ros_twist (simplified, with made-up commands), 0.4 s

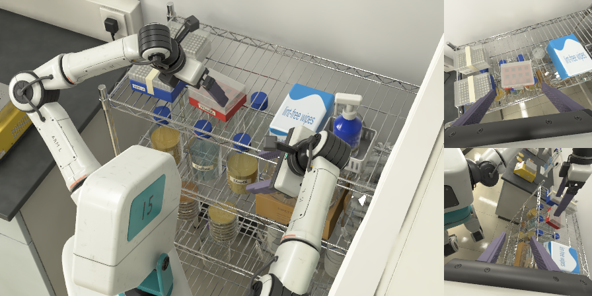R 362 184 118, -28 58 -77, 62 72 31, 67. L 320 472 104, 37 27 -89, 58 -81 0, 128. Camera 29 -703 1310, 18 62 -76, 95 -32 -4

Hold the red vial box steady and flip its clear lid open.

right_twist: {linear: {x: -0.005, y: 0.174, z: -0.041}, angular: {x: 0.37, y: 0.35, z: -0.43}}
right_gripper: {position: 0.052}
left_twist: {linear: {x: 0.015, y: 0.012, z: -0.026}, angular: {x: 0.00, y: -0.01, z: 0.01}}
left_gripper: {position: 0.128}
